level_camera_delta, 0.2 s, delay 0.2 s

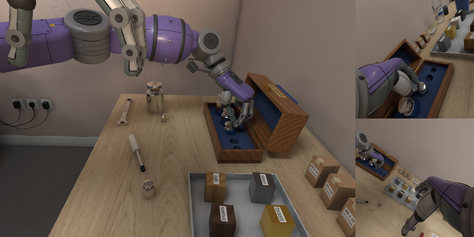R -100 63 227, 0 100 0, 100 0 1, 96, tips 15 -12 123, 21 106 124, 4 106 125, -13 107 122. L 170 321 543, 5 100 -3, -85 6 52, 0, tips 12 -46 120, 23 -54 125, 6 -55 124, -10 -43 57. Camera 380, 2 50 86, 100 -3 0

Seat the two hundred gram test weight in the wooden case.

R499500500 L499498500500500501539t503528505i501482501m500483501r500503509
